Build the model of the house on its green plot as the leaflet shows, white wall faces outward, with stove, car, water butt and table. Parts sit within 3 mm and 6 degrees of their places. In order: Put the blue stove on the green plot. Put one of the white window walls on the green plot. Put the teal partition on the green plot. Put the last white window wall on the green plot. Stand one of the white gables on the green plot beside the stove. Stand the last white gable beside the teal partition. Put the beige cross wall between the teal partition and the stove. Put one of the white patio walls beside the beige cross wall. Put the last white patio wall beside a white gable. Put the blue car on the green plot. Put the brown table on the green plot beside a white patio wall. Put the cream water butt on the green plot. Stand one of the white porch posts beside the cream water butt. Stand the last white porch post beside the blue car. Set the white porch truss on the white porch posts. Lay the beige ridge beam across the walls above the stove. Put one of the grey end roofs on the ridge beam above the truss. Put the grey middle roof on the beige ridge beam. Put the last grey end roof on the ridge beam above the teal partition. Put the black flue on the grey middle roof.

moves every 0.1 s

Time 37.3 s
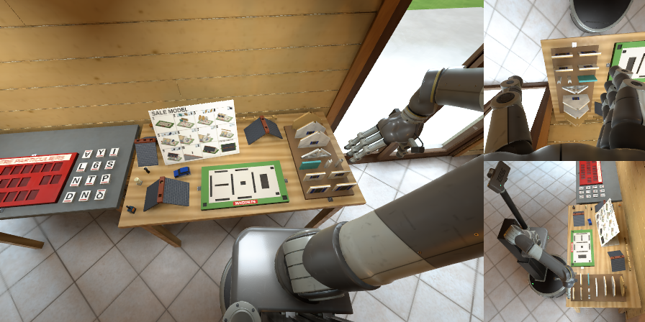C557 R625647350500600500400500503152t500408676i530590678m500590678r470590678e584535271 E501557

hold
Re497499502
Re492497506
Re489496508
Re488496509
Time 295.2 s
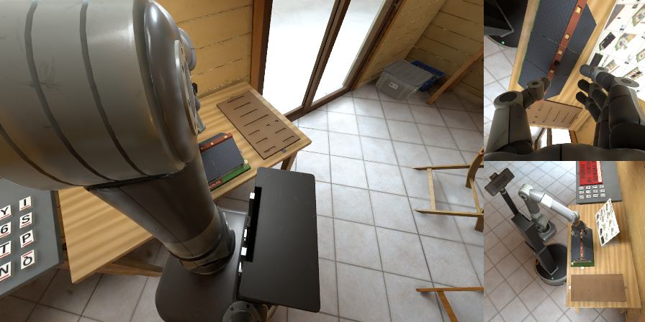C557 R452631368484598510418482555051t500462676i530536678m500536678r470536678e480524272 E420557

hold
hold
hold
hold
hold
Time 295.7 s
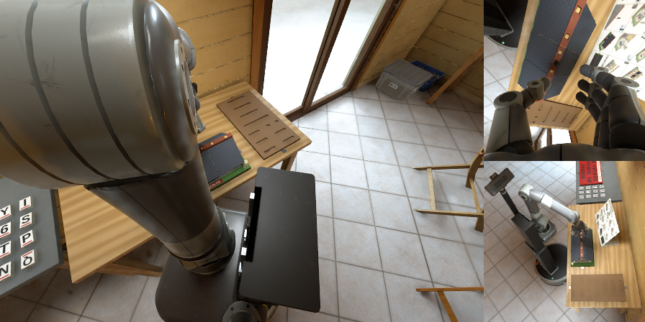C557 R452631368484598509418482555051t500462676i530536678m500536678r470536678e480524272 E420557

hold
hold
hold
hold
hold
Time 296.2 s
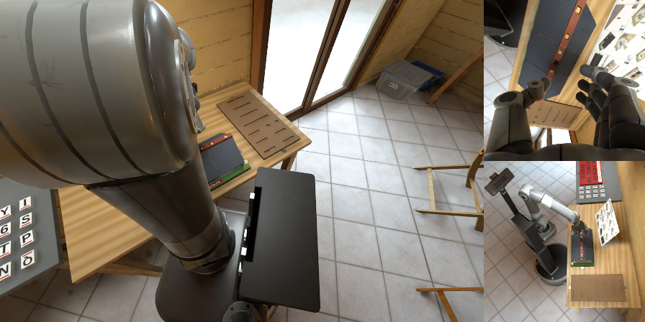C557 R452631368484598509418482555051t500462676i530536678m500536678r470536678e480524272 E420557

done
